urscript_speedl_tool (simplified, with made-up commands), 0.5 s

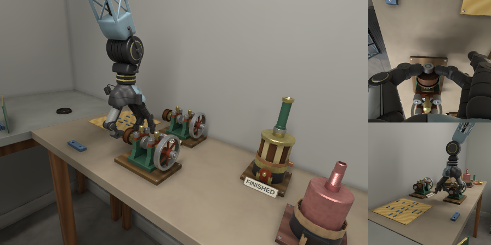R -169 314 655, 2 100 -1, 58 0 82, 25, tips 0 -27 157, 30 95 176, 0 21 160, -30 94 176. Base. Camera 1253, 3 36 93, 100 -9 0

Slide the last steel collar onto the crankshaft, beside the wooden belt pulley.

speedl(in_tool([0.036, 0.001, 0.010, 0.00, 0.00, 0.00]), a=5)
rq_move(228)
set_thumb([0.000, 0.013, 0.001])
set_index([0.000, 0.061, -0.038])
set_middle([0.000, -0.009, 0.000])
set_ring([0.000, 0.060, -0.037])
set_base([0.000, 0.000, 0.000])
